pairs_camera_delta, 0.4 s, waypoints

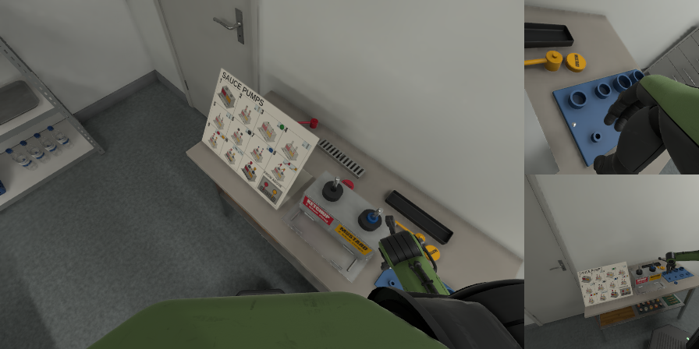R 376 272 713, -12 50 86, 97 25 0, 41, tips 15 19 124, 24 74 125, 6 75 125, -10 41 66. Base. Camera 875, 0 -50 -87

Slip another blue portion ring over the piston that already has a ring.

position x=+3 y=+67 z=+2 rotation rx=-1.5 ry=+16.3 rz=+19.2 grip=-1 thumb thumb_x=+0 thumb_y=+0 thumb_z=+0 index index_x=+0 index_y=+0 index_z=+0 middle middle_x=+0 middle_y=+0 middle_z=+0 ring ring_x=+0 ring_y=+0 ring_z=+0 | base forward=+0 left=+0 turn_left=+0.0
